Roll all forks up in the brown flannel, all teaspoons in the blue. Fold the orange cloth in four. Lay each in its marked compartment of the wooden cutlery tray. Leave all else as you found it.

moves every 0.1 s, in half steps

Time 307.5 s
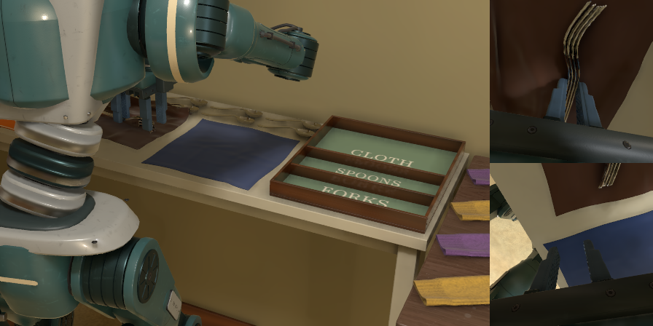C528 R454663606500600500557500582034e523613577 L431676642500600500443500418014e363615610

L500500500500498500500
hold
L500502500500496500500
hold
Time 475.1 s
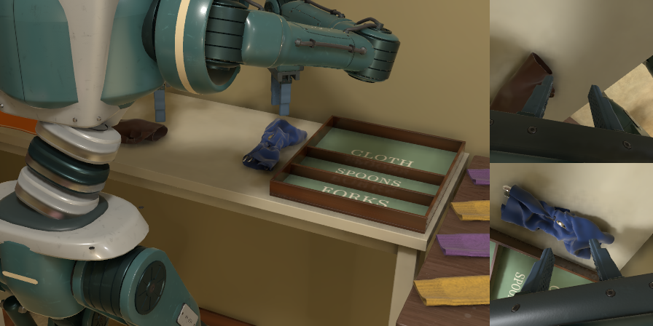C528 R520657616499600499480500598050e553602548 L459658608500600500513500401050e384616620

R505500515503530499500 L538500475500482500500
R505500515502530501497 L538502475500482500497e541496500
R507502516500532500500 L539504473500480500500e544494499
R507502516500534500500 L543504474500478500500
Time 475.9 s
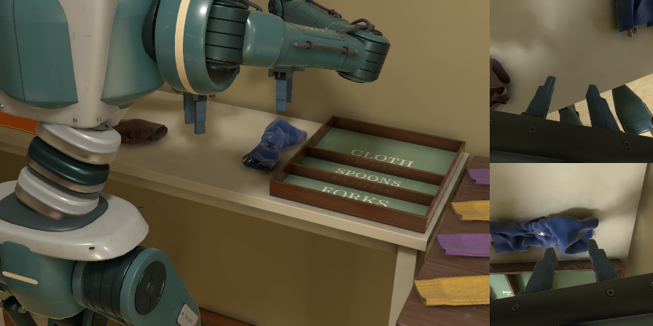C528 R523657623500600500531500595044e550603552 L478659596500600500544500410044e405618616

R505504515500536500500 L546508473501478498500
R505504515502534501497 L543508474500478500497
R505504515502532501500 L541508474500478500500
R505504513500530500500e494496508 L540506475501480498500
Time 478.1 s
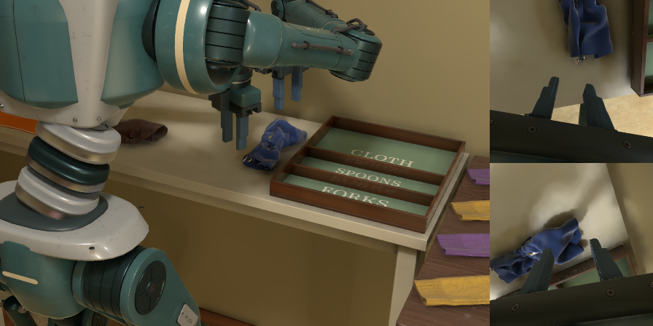C528 R525659628501600502563497577051e547604555 L497663586500600501559500420035e425619605

R499502497503474497500 L511504500503528499500
R499502497503470497505 L511504500503530499500
R499502497504468495500 L513504501503532499500
R500502496504466495505 L513504501502534501500
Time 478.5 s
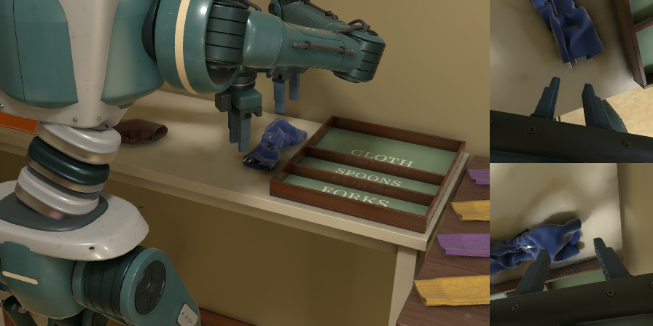C528 R525659627503600505548494588061e549604553 L499664586502600502542502409032e427617605

R500500496502464496500 L511504500502532501500
R501500498502464496504 L511504500503530499500e507486503
R501502498504464495500 L511504500503528499497
R499502497504464495505 L510504502503526499497
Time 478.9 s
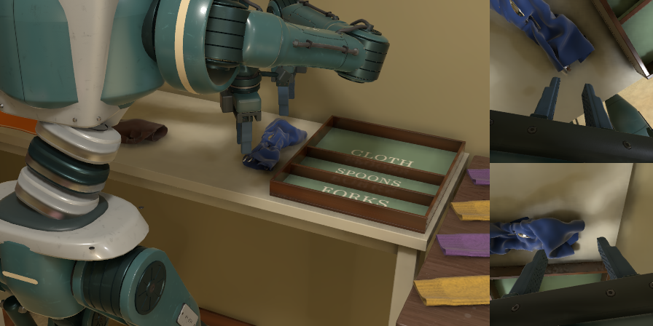C528 R525660627505599509518490598070e550604552 L502665586502600504516504401029e429615605

R499502497502466496500 L508506501502526501500
R501502498500466496505 L509506499502526501500
R501502498500468496500 L509506499503526499500
R500502500502470496500 L508506501503526499500
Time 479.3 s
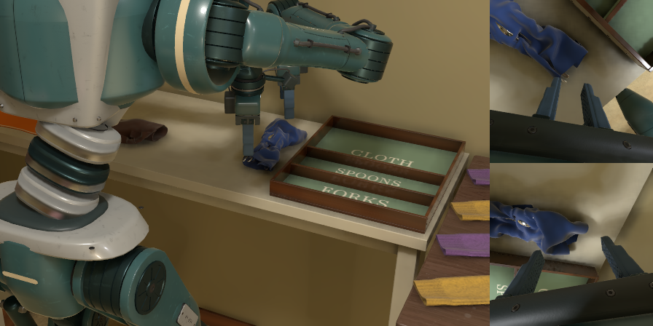C528 R525660626506599512492489599080e551603551 L504666586503600505496506400029e430614604

R500502500500470496500 L508508501502526501500
R500502500498470495504 L510508502504528502500
R500504500499468497500e504488502 L510508502504526502500
R500506500499466497500 L508506501502524501500
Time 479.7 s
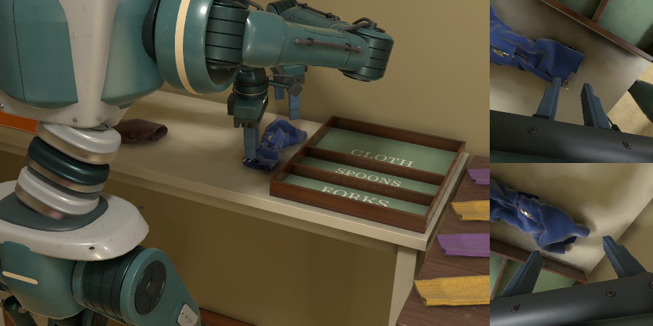C528 R525661626506599513468490594084e552602550 L506668586503600507476508403029e432612603

R502508501498466495500 L506506500503524499500
R500508500498466495504 L506506500504522500500
R500508500498464495500 L506506500502516501500
R502508501499464493500 L504504500502512501500
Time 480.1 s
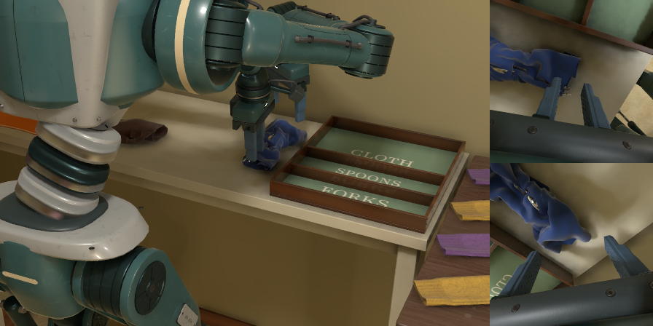C528 R525663626506599513444493582088e552601551 L508669586504600508461510408029e433612603

R502508501500466494500 L502504501502510501500
R500508500500466496504 L502502501500506500500
R500508500498468495500
R500508500498470495500
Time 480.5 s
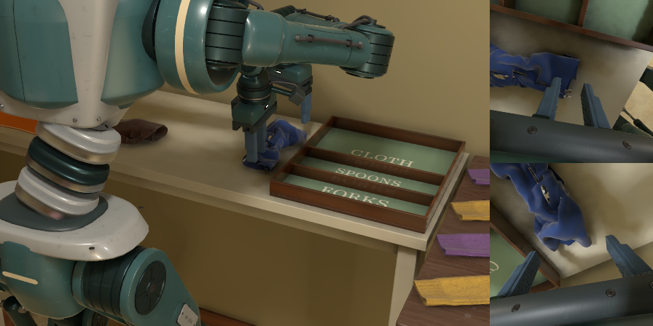C528 R525664626507599514424496565092e552601550 L508670586505600509456510411029e433612603

R502508501499472497500
R502508501499476497504
R500506500499480497500
R500504500499484497500
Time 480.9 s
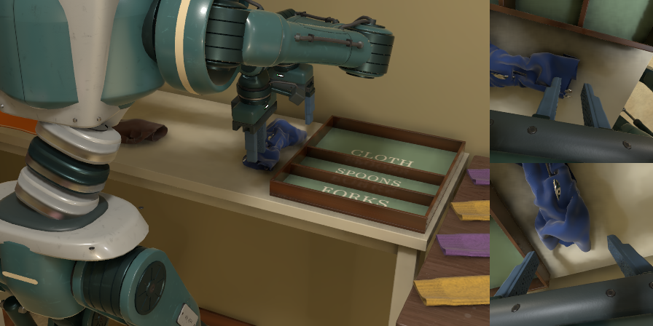C528 R525666626507599515413499550096e552601550 L508670586505600509456510411029e433612603

R500504500501490498500
R500502500501494498500
hold
R500500500500498500503
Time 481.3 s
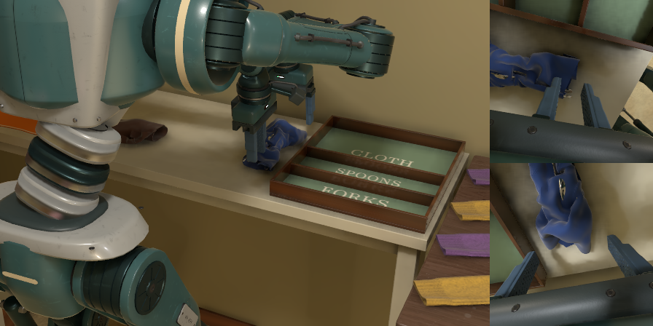C528 R525667626508599515411500545096e552601550 L508670586505600509457510410029e433612603

hold
R500500500
hold
hold
R502506501 L504504502
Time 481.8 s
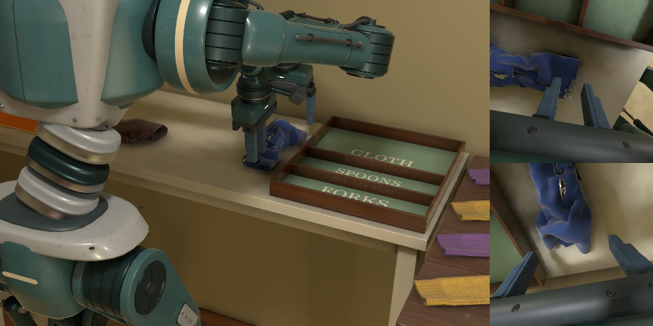C528 R525667626507599515410500544099e552601550 L508670587505600509457510410029e433612603

R502512501500500500497 L505508504
R502516501 L505512504
R502518501 L505512504
R502520501 L503512503
